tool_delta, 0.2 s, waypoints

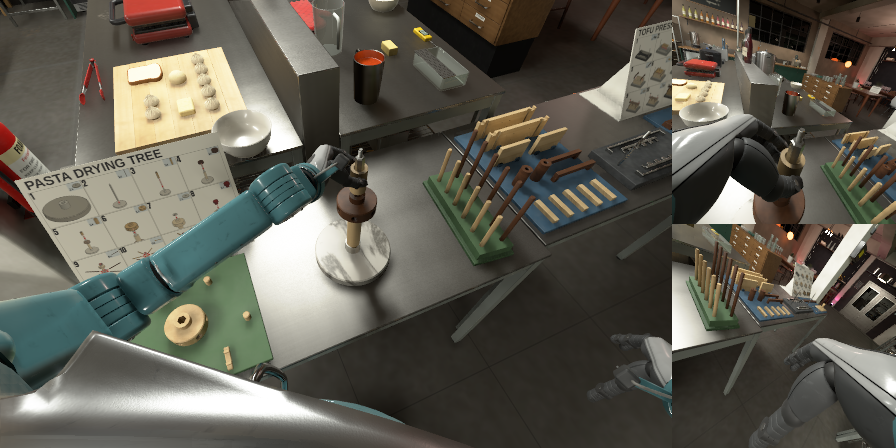R 447 574 125, -12 98 12, 71 0 70, 96, tips 15 -12 123, 21 106 124, 4 106 125. L 42 467 458, 75 62 24, 33 -3 -94, 27, tips 15 -24 124, 22 -65 125, 4 -66 125. Base. Camera 768, 0 81 59, 100 0 0

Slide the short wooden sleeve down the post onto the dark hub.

R500500500t500500500 L488500509500500500486t502481495i499513496m500507498 B500500500
